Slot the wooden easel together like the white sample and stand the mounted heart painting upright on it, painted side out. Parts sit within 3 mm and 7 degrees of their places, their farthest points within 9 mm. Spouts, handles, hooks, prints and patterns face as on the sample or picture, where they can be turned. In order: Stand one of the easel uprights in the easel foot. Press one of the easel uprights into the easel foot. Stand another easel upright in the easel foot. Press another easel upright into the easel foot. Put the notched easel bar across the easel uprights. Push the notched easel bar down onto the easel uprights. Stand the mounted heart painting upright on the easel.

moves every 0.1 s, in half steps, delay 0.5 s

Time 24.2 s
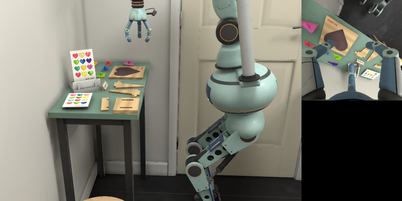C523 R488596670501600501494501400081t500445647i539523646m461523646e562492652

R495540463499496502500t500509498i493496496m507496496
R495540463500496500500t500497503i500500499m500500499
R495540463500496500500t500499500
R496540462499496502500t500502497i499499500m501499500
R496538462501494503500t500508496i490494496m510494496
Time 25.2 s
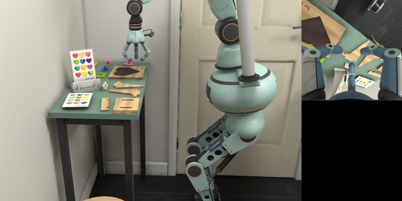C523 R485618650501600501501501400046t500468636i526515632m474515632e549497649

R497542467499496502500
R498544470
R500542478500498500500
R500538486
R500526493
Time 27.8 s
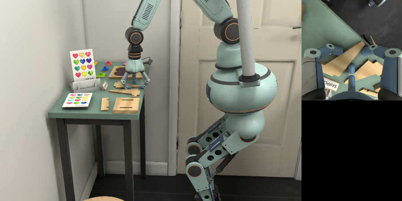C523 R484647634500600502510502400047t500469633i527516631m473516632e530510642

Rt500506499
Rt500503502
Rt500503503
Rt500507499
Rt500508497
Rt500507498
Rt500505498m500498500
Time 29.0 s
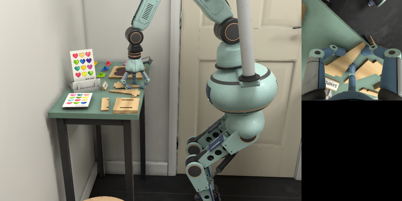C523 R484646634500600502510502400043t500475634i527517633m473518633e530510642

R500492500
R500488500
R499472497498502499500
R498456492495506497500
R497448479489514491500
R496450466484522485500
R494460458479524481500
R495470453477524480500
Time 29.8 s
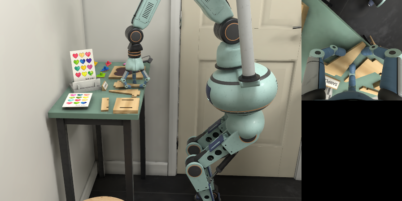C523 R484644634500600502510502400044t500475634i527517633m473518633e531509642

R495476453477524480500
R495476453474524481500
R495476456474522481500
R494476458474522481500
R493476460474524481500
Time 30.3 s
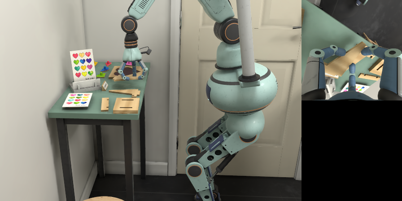C523 R483632627509599490494491401044t500475634i527517633m473518633e535506643

R492476461474524481500
R495478463477522480500
R495478463475522479500
R494478465474520481500
R492480464474520481500
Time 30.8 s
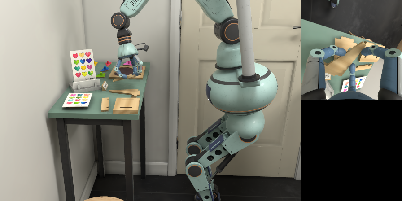C523 R482625614522591466470473409044t500475634i527517633m473518633e532509644

R492482464474522481500
R494482462474522481500
R494482462475522479500
R494484462474522481500
R492486461474522481500
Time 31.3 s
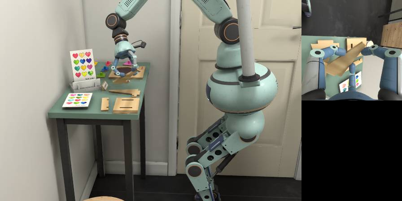C523 R480618603528576441446462425044t500475634i527517633m473518633e528512645

R492486461474520481500
R491486458475520479500
R490488460475520479500
R491488458474520481500
R490490457474522481500
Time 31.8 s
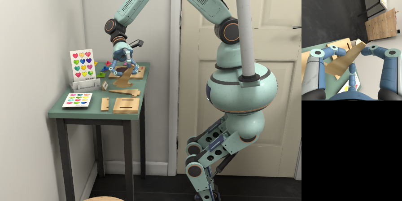C523 R478613592526554420425459448044t500475634i527517633m473518633e524517646

R491492456474522478500
R490494457475520479500
R490500457475518479500
R491508463477518480500
R491520473481516485500
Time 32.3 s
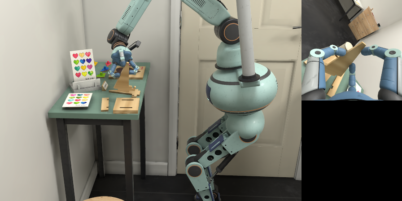C523 R475608580517530406410466473044t500475634i527517633m473518633e519522644

R495528482488510490500
R497524491494506494500
R499514497
R501508498
R500504500
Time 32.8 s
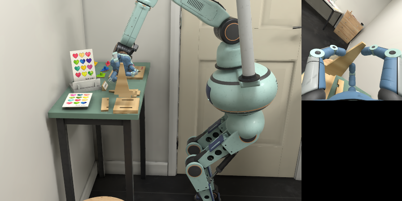C523 R472607569503506400402482496044t500475634i527517633m473518633e515528640

R500502500
hold
R500500500498500499500
hold
hold
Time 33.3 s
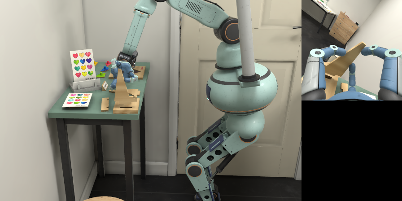C523 R471612566497500400401486503044t500475634i527517633m473518633e511534638

hold
R502504501
R503508502
R503512502
R503512502502498501500
R501510503
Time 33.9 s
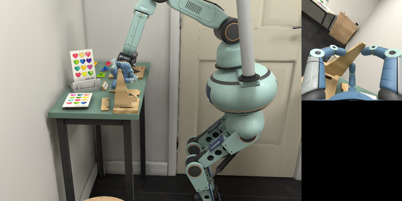C523 R471612566497500400401487503044t500475634i527517633m473518633e511534638

R499510502
R500512500
R500512500
R500512500
R500512500
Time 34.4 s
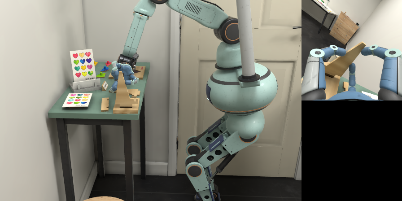C523 R472615566498500400401486502044t500475634i527517633m473518633e510536638

R500498500
hold
hold
hold
hold
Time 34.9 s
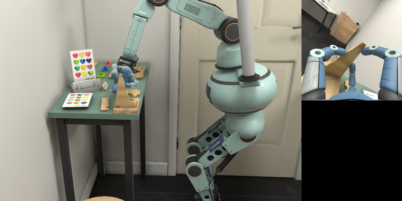C523 R472618567498500400401486502044t500476634i528518633m473518633e509538638

hold
Rt500503499i500499500m500498500
Rt500501500m500499500
Rt500499500i501501501m499501501
Rt500496500i503502504m497502504
Rt500494501i505503507m496503507
Rt500491507i513507512m486507512
Rt500480512i513506509m486507509
Rt500482510i509504506m491503505
hold
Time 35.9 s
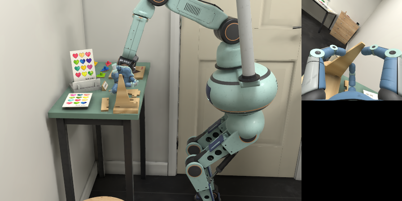C523 R472617567498501400401486502046t500475634i528518633m471518634e509538638

hold
hold
Rt500498500
hold
hold
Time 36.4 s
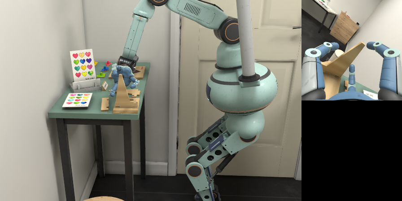C523 R472617567498501400401486502082t500454646i543525646m456526646e509538638

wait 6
R500498500
R498490499508500498500
R495484497518500498500
R493488496527498496500
R492494495533498493500
R491498496538498494500
R493502500537498495500
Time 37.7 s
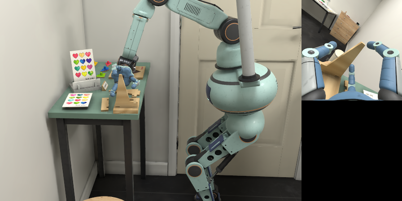C523 R472617567498501400401486502085t500450646i543526647m456525647e509538638

R493504503537500495500
R493504503539500495500
R494504501539500495500
R494504501538500496500
R498504499537500495500
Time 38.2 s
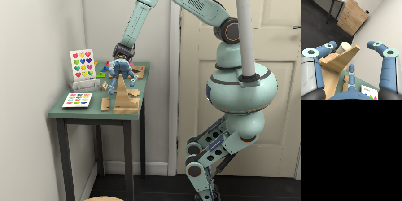C523 R470615566500526403400491497085t500450646i543526647m456525647e516526637

R500504500537500495500
R499504497538502496500
R502506497538502496500
R503508495539502499500
R505508496539502499500
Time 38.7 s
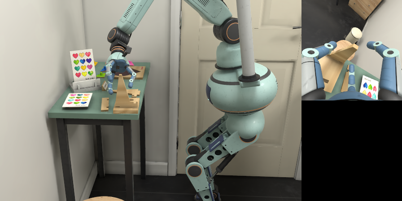C523 R469618567503558418400497495085t500450646i543526647m456525647e524517635

R505510496539504499500
R507512497538504501500
R507514497538504501500
R507514497538504501500
R508514495537506502500
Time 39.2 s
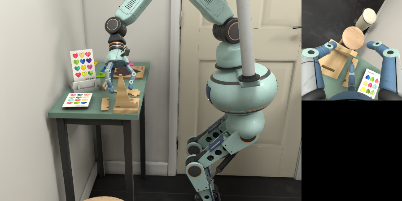C523 R469620567504582444400502495085t500450646i543526647m456525647e529514629

R508514495534506503500
R507510497528504501500
R504506498521502501500
R503504499513502502500
hold
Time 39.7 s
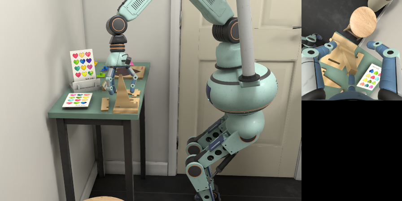C523 R470624567502597476400502499085t500450646i543526647m456525647e530515621

R503502499503500499500
hold
R500500500
hold
hold
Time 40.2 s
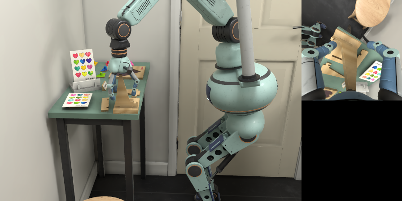C523 R472626567500600498400500503085t500450646i543526647m456525647e531518614

R499508502
R501516503502502501500
R501520503
R499518502501500498500
R498518503
R501522503500500500500
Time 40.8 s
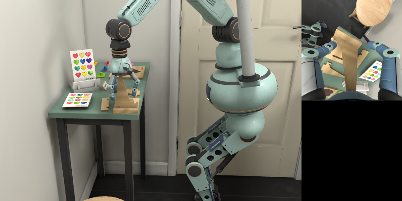C523 R472626567500600500400500503085t500450646i543526647m456525647e530518613

R502524501
R501526498
R500530500
R502534501
R502536501
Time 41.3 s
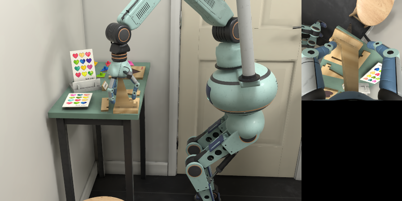C523 R472630568501600500400501504085t500450646i543526647m456525647e529520612

hold
hold
R503518499t500511495i490494493m510494493
R503500499t500512493
R503478499t500511492i489493491m511494491
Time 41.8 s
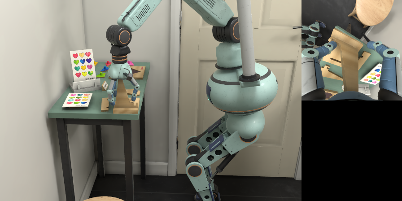C523 R471632568499600500400499504085t500450646i543526647m456525647e528521612

R506454499497504501500t500507493i495497494m506497494
R509424497493512503500i496497494m505497494
R513406494493518503500i497498495m504498495
R516406498491524503500m502499497
R513416506489530502500t500501499
R504436519490534501500t500502497
R493464529493536500500t500503500i495497498m505497498
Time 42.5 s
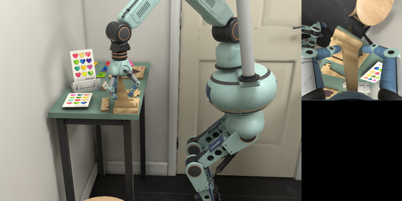C523 R472627567500600500400500505055t500464638i531518637m469518637e530518613

R482492538496536499500t500500501i499500500m500499500
R475510546497536501500t500501500i499499500m501499500
R475524553498536499500t500500498i502501501m498501501
R476532556501536498500t500501498
R477538557501536498500
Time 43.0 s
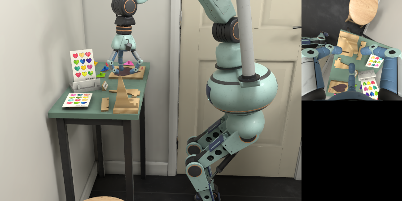C523 R475604568496600491404498529048t500467634i527516633m473516633e541506622

R479540558501536498500m499501500
R486538558501536496500
R491538558501536496500
R494538556501536496500
R496538557502536494500
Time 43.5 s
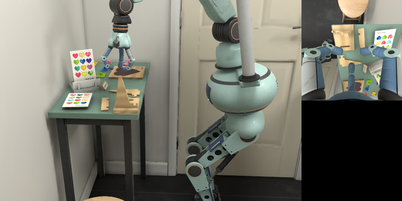C523 R469607581493599491420500560046t500468633i526515632m473515633e540505627

R497540555502536494500
R497540555503536495500
R499540557503536495500
R499544557501536496500
R497550555501534496500
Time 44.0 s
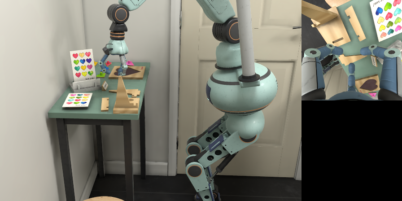C523 R465617597494600494445502583047t500469633i527515633m473516633e536507631

R498556551501530496500
R499552538502522497500
R500538519501512498500
R500524507
R501514503
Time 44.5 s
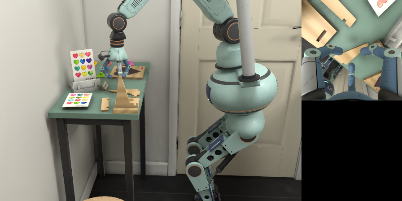C523 R465629612498600496477503597047t500469633i527515633m473516633e531511635

R502508501
R500504500
hold
hold
R500500500
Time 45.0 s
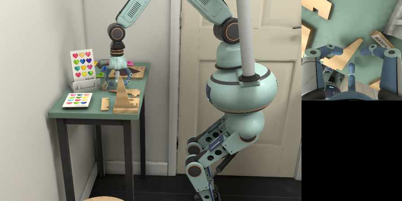C523 R465640621500600497494503600047t500469633i527515633m473516633e525516637

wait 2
R500504500
R500510500
R500512500
R500512500
R500512500
R500512500
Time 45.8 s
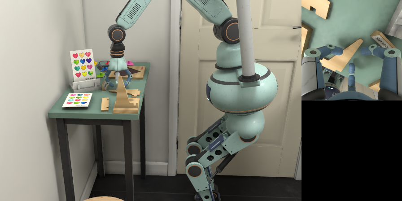C523 R465642621500600497494503600047t500469633i527515633m473516633e524517637

R500512500
R500512500
R500510500
R500500500
hold
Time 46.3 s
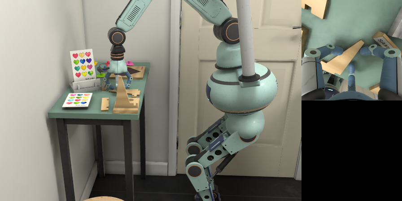C523 R465645621500600497494503600047t500469633i527515633m473516633e523518637

hold
hold
hold
hold
Rt500503500m500500501
Rt500504502
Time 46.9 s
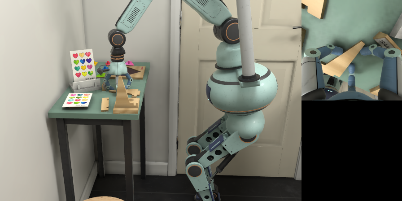C523 R465646621500600497494503600047t500469633i527515633m473516632e522519637

Rt500503503
Rt500507499
Rt500508498
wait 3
Rm500498500
hold
hold
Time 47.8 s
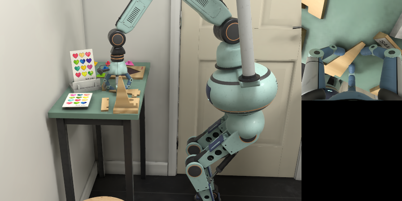C523 R465646621500600497494503600043t500474634i527516633m473516633e522519637

R499498502
R499494502
R500492500
R500488500
R496472499503498502500
R487456501506496506500
R470444502509492515500
R453440505512490525500
R446446503511488531500
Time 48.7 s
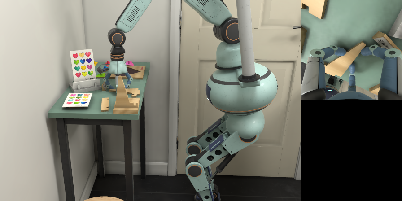C523 R465645621500600497494503600043t500475634i527517633m472517633e522518637

R441454499509488534500
R443464496506488535500
R443466492503486535500
R449470486499484535500
R455474480493482533500
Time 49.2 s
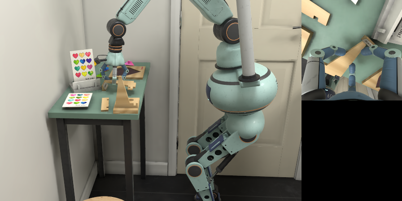C523 R458633622489599503489495599043t500475634i527517633m472517633e528513637

R465478477488480530500
R475482476485478526500
R482486476484476525500
R486488477482476524500
R491488480482478524500
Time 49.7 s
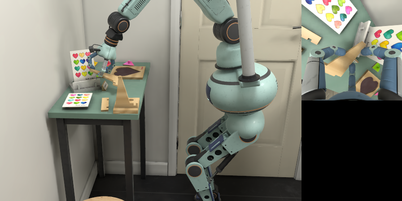C523 R442623620457590504479486597043t500475634i527517633m472518633e532509637

R497488483482476524500
R503490485482474524500
R507494486482472520500
R514496485484470518500
R521496485484470518500
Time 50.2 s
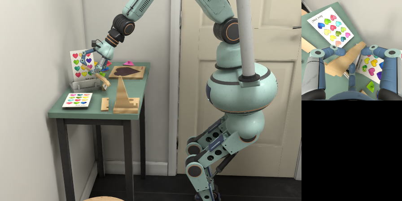C523 R434618613438576481462492592043t500475634i527517633m472518633e533508639

R526496486483470515500
R529496485483468515500
R530498486486468515500
R533498486486468515500
R536494485483468515500
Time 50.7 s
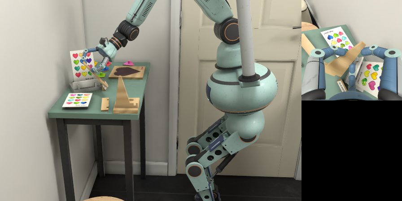C523 R435615608433557453441497581043t500475634i527517633m472518633e531510644

R538492482484468513500
R539492480484466513500
R541492477484466513500
R542490475482468512500
R542488472482468512500
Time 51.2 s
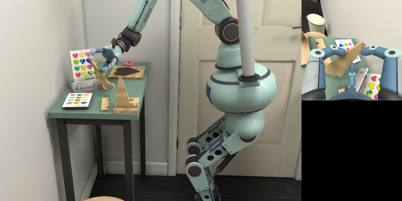C523 R444613603443540428421498561043t500475634i527517633m472518633e526514649

R542490472483466511500
R543492471483466511500
R543498471483468511500
R542502472485470509500
R533512479488476507500
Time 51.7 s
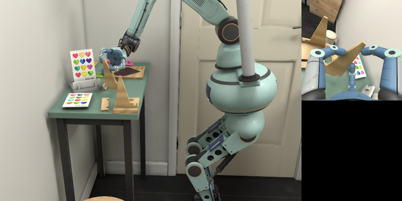C523 R456610597464521409407494536043t500475634i527517633m472518633e520521652

R521520485492482505500
R512520493494490501500
R504514498497496501500
R501508498
R500504500
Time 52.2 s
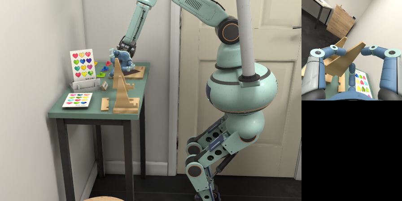C523 R468608589491504400401488508043t500475634i527517633m472518633e514529651

hold
hold
hold
R500502500
R503506499
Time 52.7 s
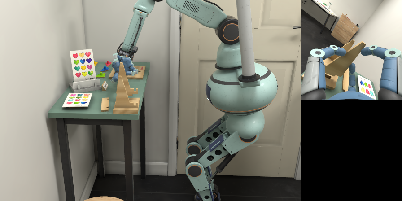C523 R472612587500499400401486500043t500475634i527517633m472518633e511535650

R503510499500502500500
R502512501
R503512502500502500500
R503512502
R503512499
R500510500
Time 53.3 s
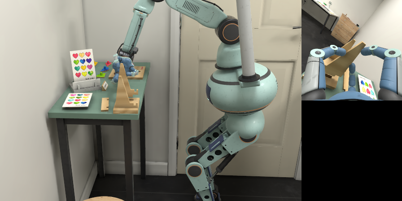C523 R472613587500500400401486500043t500475634i527517633m472518633e511535650

R500510500
R500512500
R500512500
R500498500
hold
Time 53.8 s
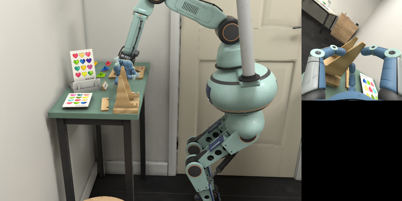C523 R472617587499499400401486501043t500475634i527517633m472518633e509537650

hold
R500500500
hold
hold
Rt500503499
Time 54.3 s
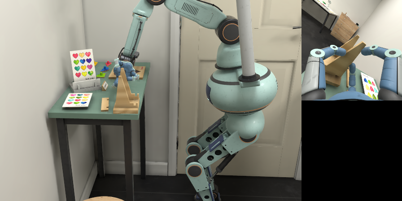C523 R472618587499499400401486501044t500476634i527517633m472518633e509538650

Rt500501500i500499500m500499500
Rt500499500i501500501m499500501
Rt500497500i503502504m497502504
Rt500495500i505503506m495503506
Rt500491506i510505511m489506511
Rt500481512i515508510m486507509
Rt500481511i511505507m491504506
Rt500486505
Rt500494501
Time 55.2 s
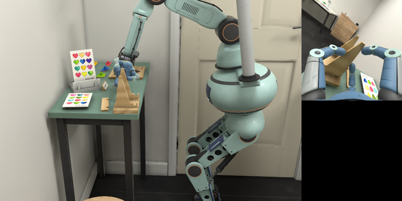C523 R472618587499499400401486501048t500474635i529519635m470519636e509538650

Ri500499500
Rt500499500
Rt500499500
hold
hold
